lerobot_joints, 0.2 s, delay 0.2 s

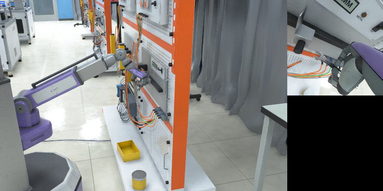R joints 48 115 140 -9 -79 14, 489 -513 773, -1 0 -100, 45 -89 0, 0, tips 18 37 104, 19 57 103, 7 33 77, -8 30 70, -17 31 62. Torso joints 216. Camera -815 -1416 1356, 77 52 -37, 56 -83 -1
{"j1.pos": 48.2, "j2.pos": 114.6, "j3.pos": 140.0, "j4.pos": -9.4, "j5.pos": -79.0, "j6.pos": 13.9, "grip.pos": 0, "thumb_x.pos": 17.9, "thumb_y.pos": 37.4, "thumb_z.pos": 104.0, "index_x.pos": 19.1, "index_y.pos": 56.8, "index_z.pos": 103.5, "middle_x.pos": 6.6, "middle_y.pos": 33.1, "middle_z.pos": 77.0, "ring_x.pos": -8.3, "ring_y.pos": 29.6, "ring_z.pos": 69.9, "little_x.pos": -17.2, "little_y.pos": 30.9, "little_z.pos": 62.1, "t1.pos": 215.8}

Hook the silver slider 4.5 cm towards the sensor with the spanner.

{"j1.pos": 48.1, "j2.pos": 114.5, "j3.pos": 139.4, "j4.pos": -8.0, "j5.pos": -78.5, "j6.pos": 13.5, "grip.pos": 0, "thumb_x.pos": 17.9, "thumb_y.pos": 39.5, "thumb_z.pos": 102.8, "index_x.pos": 20.1, "index_y.pos": 52.9, "index_z.pos": 101.3, "middle_x.pos": 6.5, "middle_y.pos": 33.5, "middle_z.pos": 76.5, "ring_x.pos": -8.8, "ring_y.pos": 29.5, "ring_z.pos": 67.5, "little_x.pos": -16.9, "little_y.pos": 31.1, "little_z.pos": 62.8, "t1.pos": 215.8}
